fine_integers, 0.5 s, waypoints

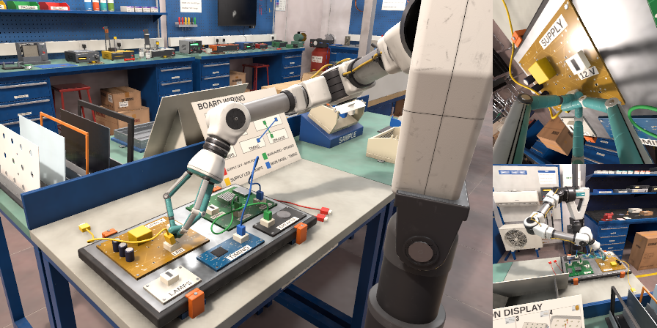R 477 -9 916, 16 57 -81, -96 -11 -27, 9, tips 0 -2 193, -16 -10 183, 12 1 189. Base. Camera 36 580 1377, 39 -84 -37, -90 -43 2
47658,-859,91584,-19640,16129,3339,921,0,-197,19345,-1637,-994,18301,1187,85,18879,0,0,0

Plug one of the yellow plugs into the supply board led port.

47436,-487,91362,-19691,16125,3335,121,0,-967,19732,736,451,19706,-719,441,19648,71,30,5
